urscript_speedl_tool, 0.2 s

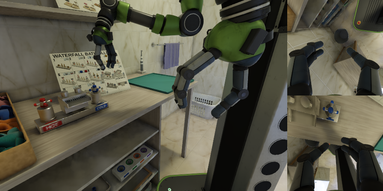R -164 92 608, 1 100 4, 40 -4 91, 30, tips 0 -24 145, 12 23 146, -12 23 147. L 104 112 234, -38 93 -2, 93 38 5, 60, tips 0 39 145, 12 -38 146, -12 -38 146. Base. Camera 314, -1 36 93, 100 2 0

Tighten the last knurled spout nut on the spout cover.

speedl(in_tool([-0.012, 0.008, 0.014, 0.00, 0.00, 0.00]), a=5) # right
rq_move(194) # right
set_thumb([0.000, 0.000, 0.000]) # right
set_index([0.000, 0.000, 0.000]) # right
set_middle([0.000, 0.000, 0.000]) # right
speedl(in_tool([0.000, 0.000, 0.000, 0.00, 0.00, 0.00]), a=5) # left
rq_move(133) # left
set_thumb([0.000, 0.000, 0.000]) # left
set_index([0.000, 0.000, 0.000]) # left
set_middle([0.000, 0.000, 0.000]) # left
set_base([0.000, 0.000, 0.00])
